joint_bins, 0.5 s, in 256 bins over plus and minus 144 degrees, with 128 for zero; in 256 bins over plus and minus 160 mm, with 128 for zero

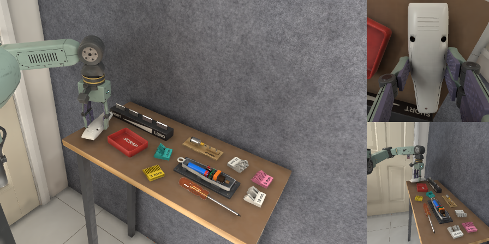R joints -50 99 75 119 74 98 109, 624 -79 844, 0 0 -100, 2 100 0, 45. Torso joints 543. Camera -137 -468 1406, 83 12 -55, 20 -98 9

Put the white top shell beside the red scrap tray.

128 127 130 129 130 127 128 86 128
